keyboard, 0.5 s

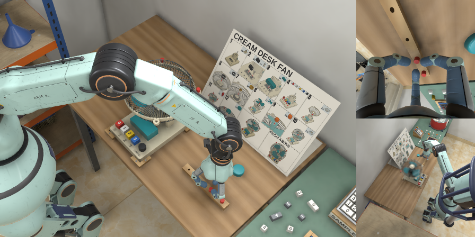R 102 1133 543, -12 98 -14, 97 9 -21, 23, tips 0 -20 133, 17 10 132, -17 10 133. Base. Camera 1168, 0 81 58, 100 0 0

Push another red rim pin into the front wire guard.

> d1 f10
